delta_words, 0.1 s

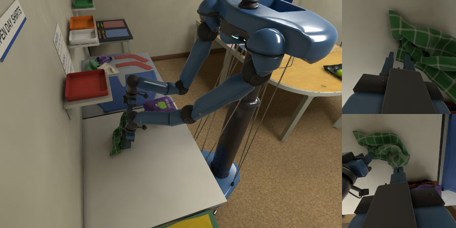R -240 857 938, -19 98 -7, -33 0 94, 2. L -243 986 779, -25 97 -7, -26 0 97, 30. Base. Camera 1023, 2 68 73, 100 -3 0

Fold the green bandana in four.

R right 0 close 2 L left 4 down 10 cw 1 B500500500
